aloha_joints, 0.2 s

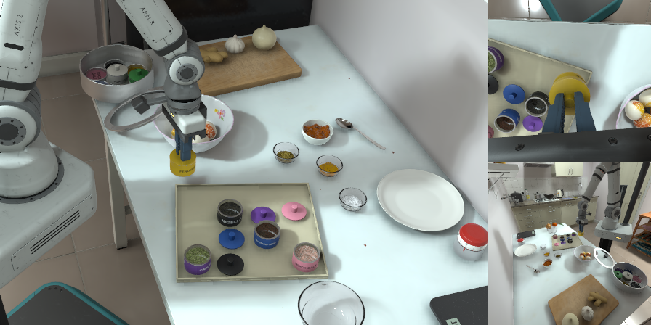R joints 42 10 140 -1 30 -15, 300 -221 156, 0 -1 -100, 45 89 -1, 12. Torso joints 485. Base. Camera -519 -874 1086, 63 39 -67, 57 -82 7
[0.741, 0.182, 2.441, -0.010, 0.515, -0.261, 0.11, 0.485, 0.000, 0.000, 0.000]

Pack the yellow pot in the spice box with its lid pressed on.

[0.572, 0.178, 2.442, 0.005, 0.518, -0.105, 0.00, 0.485, 0.000, 0.000, -0.001]
